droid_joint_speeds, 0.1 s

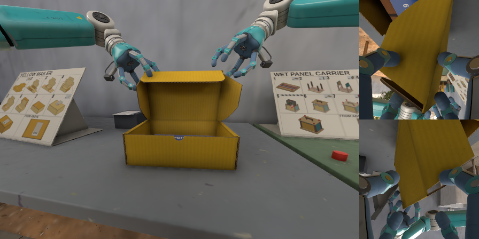R joints 90 52 -55 70 128 -87 -102, 539 -133 237, -13 68 -72, -79 37 49, 62, tips 0 -38 123, 38 0 123, 0 38 123, -38 0 123. L joints 87 43 -51 67 -58 89 77, 536 93 199, -21 -66 -72, 80 31 -52, 58, tips 0 36 123, 37 0 123, 0 -34 123, -36 0 123. Torso joints 321. Base. Head 0 12. Camera 172 0 163, 98 0 -21, 0 -100 0

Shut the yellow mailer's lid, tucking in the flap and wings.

[-0.01, 0.00, 0.00, -0.01, 0.00, 0.00, -0.01, 0.51, 0.000, 0.000, 0.000, 0.000, 0.000, 0.000, 0.000, 0.000, 0.000, 0.000, 0.000, 0.000, 0.00, 0.00, 0.00, -0.01, 0.00, 0.00, -0.01, 0.66, 0.000, 0.000, 0.000, 0.000, 0.000, 0.000, 0.000, 0.000, 0.000, 0.000, 0.000, 0.000, 0.000, 0.000, 0.000, 0.00, 0.00, 0.00]
